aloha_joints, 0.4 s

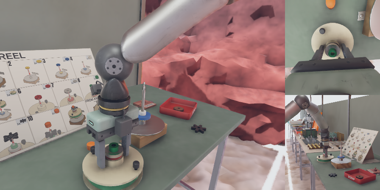R joints 10 46 44 99 -40 51 -127, 541 194 46, 0 0 -100, -4 -100 0, 59. Torso joints 479. Camera 243 425 333, 64 -69 -32, -72 -69 6
[0.171, 0.809, 0.763, 1.728, -0.695, 0.895, -2.212, 0.54, 0.479]

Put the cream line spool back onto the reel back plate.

[0.171, 0.809, 0.763, 1.728, -0.695, 0.895, -2.212, 0.32, 0.479]
